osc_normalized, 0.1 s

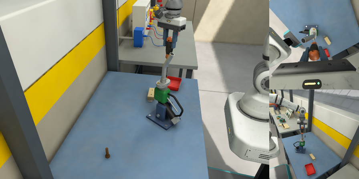R 465 -83 401, 0 0 -100, 90 -45 0, 32. Base. Camera 383 816 744, 22 -81 -55, -97 -26 0

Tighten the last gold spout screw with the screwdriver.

[-0.006, 0.001, 0.000, -0.006, -0.003, 0.345, 0.58, 0.000, 0.000, 0.000]
